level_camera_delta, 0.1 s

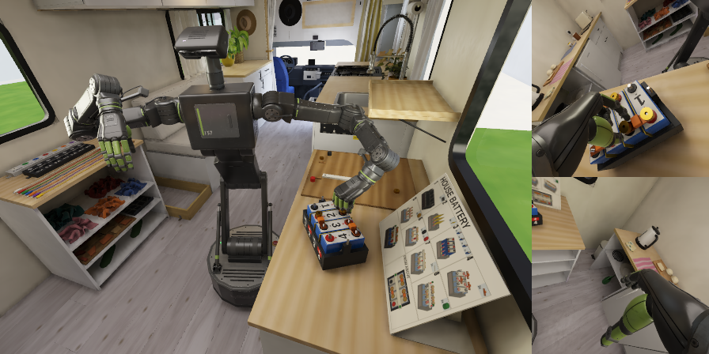R -446 344 657, -1 100 0, 32 0 -95, 96, tips 15 -12 123, 21 106 124, 4 106 125, -13 107 122, -28 104 102. L 238 590 648, 0 100 -1, 99 0 15, 5, tips 0 -32 125, 30 -60 126, 6 -45 70, -10 -41 62, -22 -40 56. Base. Camera 726, -4 56 83, 100 7 0

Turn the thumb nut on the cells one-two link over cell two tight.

R500500501500500500500t500500500 L500500501500500500510t514507500i486493500m500500500r500500500l500500500 B500500500
